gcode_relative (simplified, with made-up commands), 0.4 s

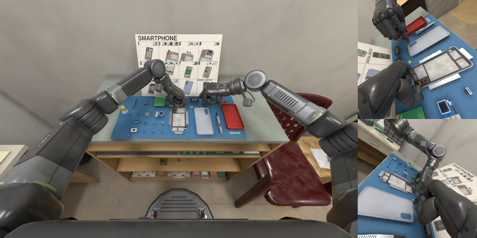R 505 -120 66, 9 33 -94, 24 91 34, 0, tips 21 45 80, 17 48 125, 6 44 75, -10 40 66, -23 39 60. L 533 18 10, -12 13 -98, -8 99 14, 5, tips 17 -30 106, 19 -57 107, 6 -45 65, -10 -42 58, -22 -41 53. Base. Head 0 50. Camera 90 -1 495, 61 0 -79, 0 -100 0

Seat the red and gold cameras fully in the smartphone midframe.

T1 G91 G1 X0.3 Y-0.6 Z-0.2
T2 G91 G1 X-30.3 Y18.0 Z24.5 A-2.7 B-2.5 C-0.2 S7.9
T2 M100 (thumb) -0.1 -2.3 0.9
T2 M100 (index) -1.0 -5.0 0.4
T2 M100 (middle) 0.0 1.1 3.5
T2 M100 (ring) 0.1 1.2 5.3
T2 M100 (little) -0.3 1.5 2.5
